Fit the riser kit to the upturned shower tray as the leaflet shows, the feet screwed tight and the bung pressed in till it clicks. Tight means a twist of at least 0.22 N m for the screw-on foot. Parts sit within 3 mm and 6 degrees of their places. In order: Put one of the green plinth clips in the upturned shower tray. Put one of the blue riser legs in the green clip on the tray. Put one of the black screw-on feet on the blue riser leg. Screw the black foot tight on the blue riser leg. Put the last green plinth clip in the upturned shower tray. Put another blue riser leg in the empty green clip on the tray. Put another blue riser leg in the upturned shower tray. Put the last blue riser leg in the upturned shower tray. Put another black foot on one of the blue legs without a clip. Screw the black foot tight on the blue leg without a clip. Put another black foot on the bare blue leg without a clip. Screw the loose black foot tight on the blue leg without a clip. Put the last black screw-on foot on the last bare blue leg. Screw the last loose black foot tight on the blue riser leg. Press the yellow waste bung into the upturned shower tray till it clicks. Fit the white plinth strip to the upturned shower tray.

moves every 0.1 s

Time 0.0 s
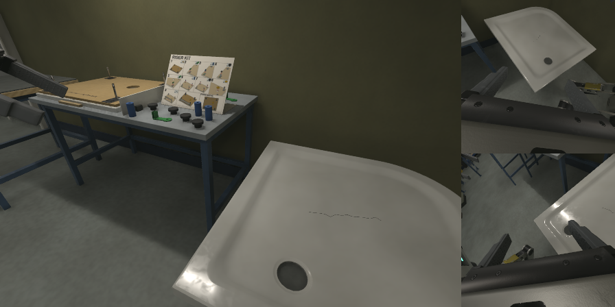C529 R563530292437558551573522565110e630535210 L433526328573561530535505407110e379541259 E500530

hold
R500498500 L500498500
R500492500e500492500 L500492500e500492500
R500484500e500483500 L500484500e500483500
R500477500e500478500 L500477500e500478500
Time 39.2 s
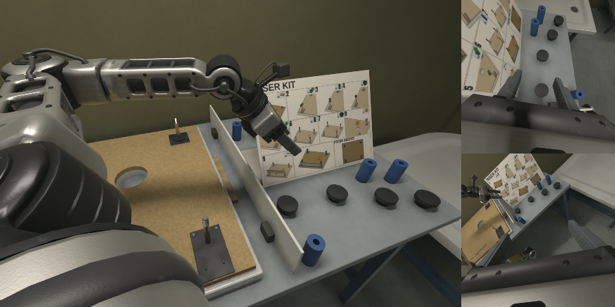C537 R592527221499558581596522485110e571531118 L536571347569572511515500401060e426533331 E550538

B500500463
B500500469
B500500475
R500500501 B500500481
B500500486
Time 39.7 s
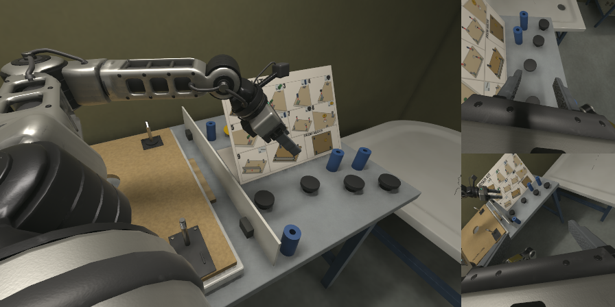C537 R592527221499558581596522485110e571531118 L535571347569572511515500401060e426533331 E550538

L499500500 B500500492
hold
hold
hold
hold
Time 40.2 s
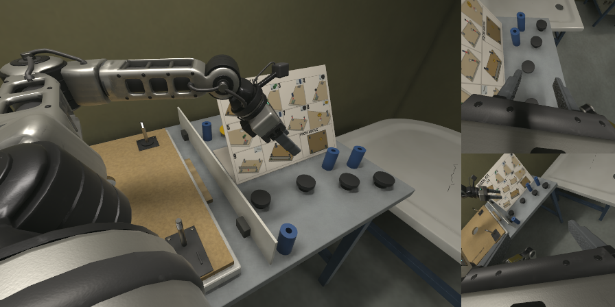C537 R592527221499558581596522485110e571531118 L535571347569572511515500401060e426533331 E550538

L509500506500497499500
L520500513500493499500
L532500522501488499500
L541500529502485498500
L545499531502484497500
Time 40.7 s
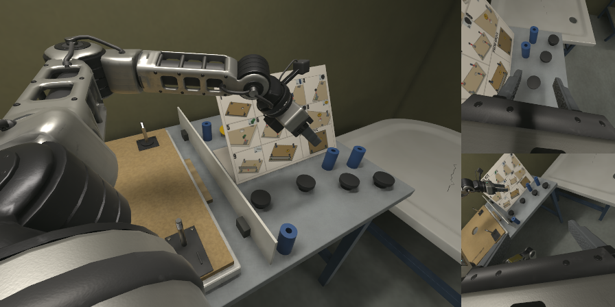C537 R592527221499558581596522485110e571531118 L550572358567570525534501406060e439529338 E550538

L546499531501483497500e553489515
L546499532501482497500e554490511
L545500532502483497500e555495507
L542503530502484497500e552499503
L537508526502485497500
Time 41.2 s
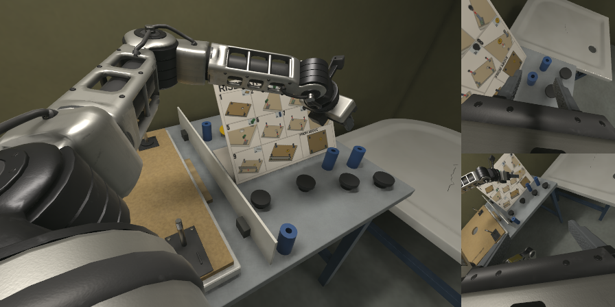C537 R592527221499558581596522485110e571531118 L572572373561566544559500419060e467526344 E550538

L528520520501489498500
L519531514501493499500
L509543507501496499500
L503549502e511522498
L501540502500500500500
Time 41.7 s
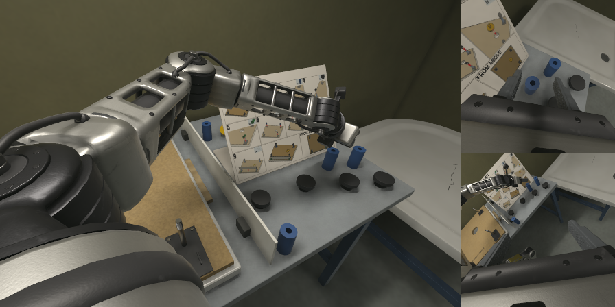C537 R592527221499558581596522485110e571531118 L581593379556564552568500427060e482534343 E550538

L502526503
L501513502
hold
hold
hold
L503512504
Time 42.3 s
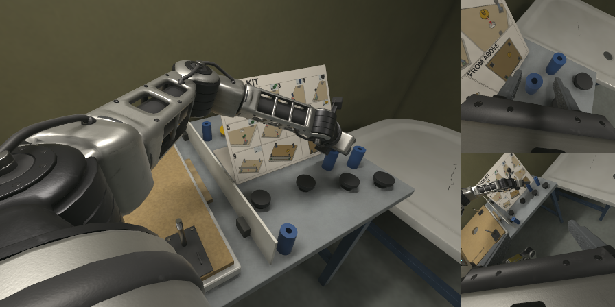C537 R592527221499558581596522485110e571531118 L582597380556564552568500427060e483538342 E550538

L505524508
L507530509
L507527509
L505520506
L503512504
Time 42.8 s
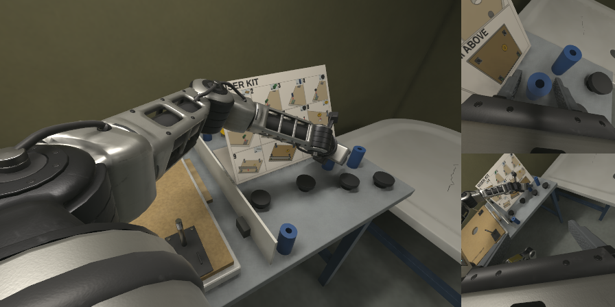C537 R592527221499558581596522485110e571531118 L585611385556564552568500427060e490546340 E550538

L502506502
hold
L500500499
hold
L500500500500500500460
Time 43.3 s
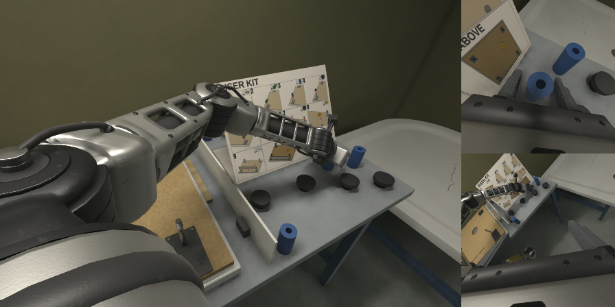C537 R592527221499558581596522485110e571531118 L585612385556564552568500427060e491547339 E550538

L500500500500500500460
L500500500500500500460
L500500500500500500490
L500500500500500500490
L500500500500500500490
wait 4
L500491500e501491502
L500481499
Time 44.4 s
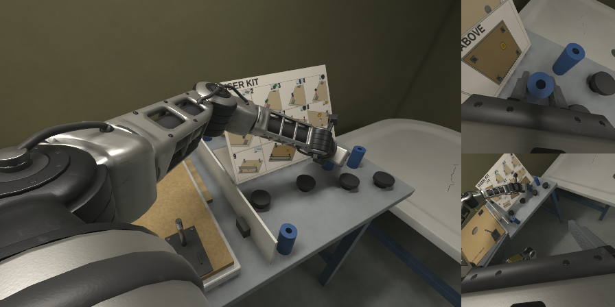C537 R592527221499558581596522485110e571531118 L585612385556564552568500427034e491546339 E550538

L497470497500501500500
L492465493500502500500
L482468485500505500500
L473476475500509500500
L467481470500511500500e453485507
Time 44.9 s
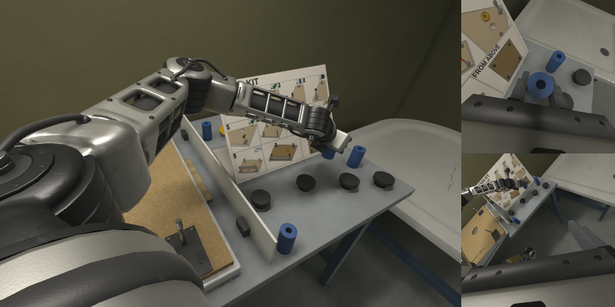C537 R592527221499558581596522485110e572531118 L578595378560564548562500422034e477536343 E550538

L465482468500511500500e452486502
L464483467500511500500e453488499
L463485466500512501500
L464484466500512501500
L464484466500512500500
